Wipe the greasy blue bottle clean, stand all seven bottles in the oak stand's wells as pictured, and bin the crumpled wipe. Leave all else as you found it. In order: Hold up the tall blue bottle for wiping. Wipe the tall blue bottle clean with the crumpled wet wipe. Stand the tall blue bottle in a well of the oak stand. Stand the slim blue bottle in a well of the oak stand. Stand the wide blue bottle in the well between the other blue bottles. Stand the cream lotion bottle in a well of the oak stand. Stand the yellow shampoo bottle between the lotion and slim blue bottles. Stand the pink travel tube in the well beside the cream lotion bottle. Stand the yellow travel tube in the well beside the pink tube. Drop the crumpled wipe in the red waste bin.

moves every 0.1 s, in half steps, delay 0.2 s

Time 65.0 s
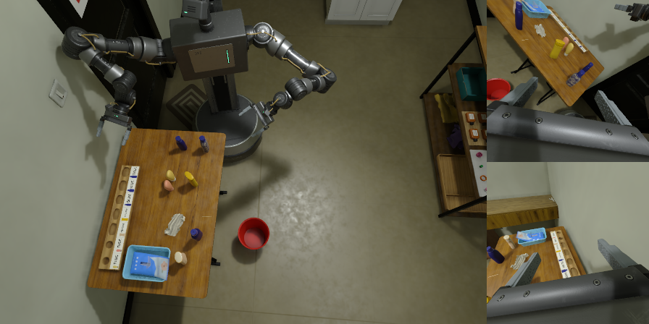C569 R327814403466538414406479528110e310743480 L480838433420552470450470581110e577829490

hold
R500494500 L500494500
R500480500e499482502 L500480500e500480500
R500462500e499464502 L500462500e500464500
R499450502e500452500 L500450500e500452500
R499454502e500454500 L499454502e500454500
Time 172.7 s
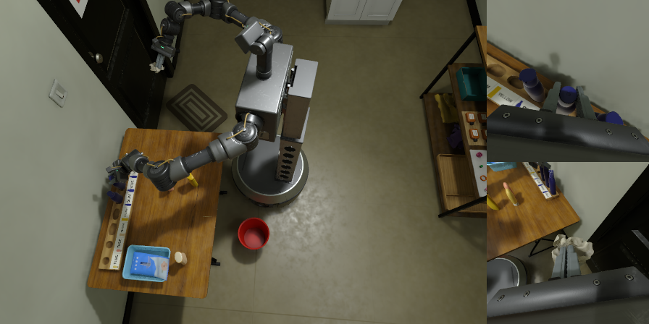C569 R363832518456571445411476540002e444798586 L302876376424561478472500596028e396799355

L500500500
hold
hold
L500500500500500500520
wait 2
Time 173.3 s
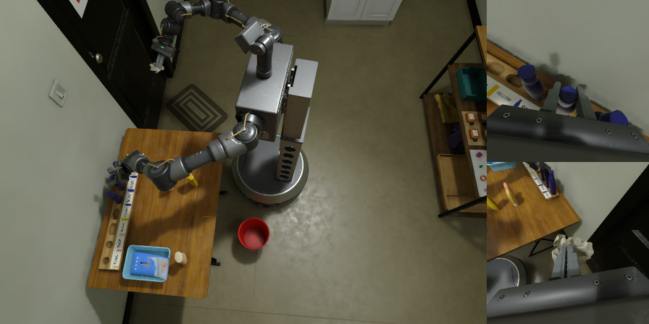C569 R363832518456571445411476540002e444798586 L302877376424561478472500596028e396800355

hold
hold
hold
hold
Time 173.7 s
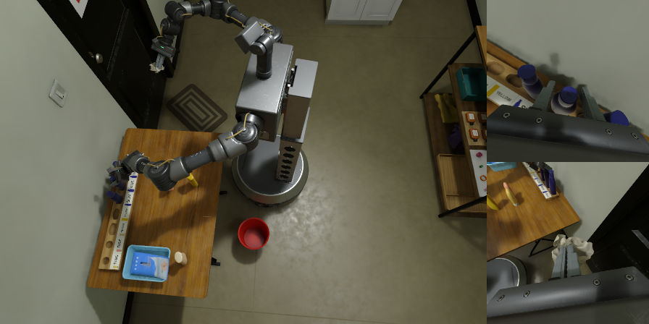C569 R363832518456571445411476540002e444798586 L302878376424561478472500596048e396800355

hold
L508484502
L520466505
L537446502
L554438492500500500530e521454450
L571444471500502500500
L584460451
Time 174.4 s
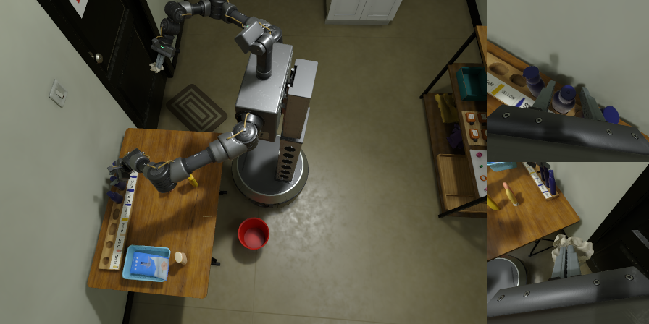C569 R363832518456571445411476540002e444798586 L305873377424561478472500596048e398797352

L590480434
L588490428500502500500
L588500424
L588504424500504500500
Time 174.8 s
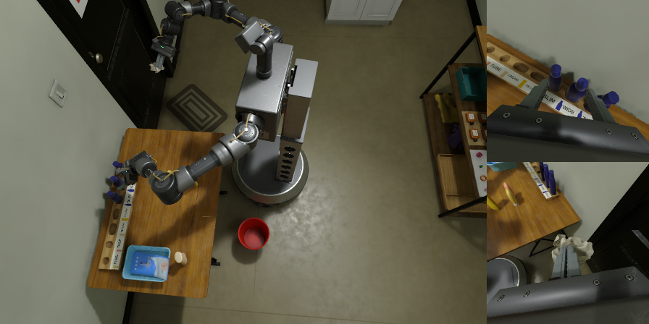C569 R363832518456571445411476540002e444798586 L321863369424561479473500596079e408790336

L586506423
L584508422500502500500
L583510421500502500500
L583512421
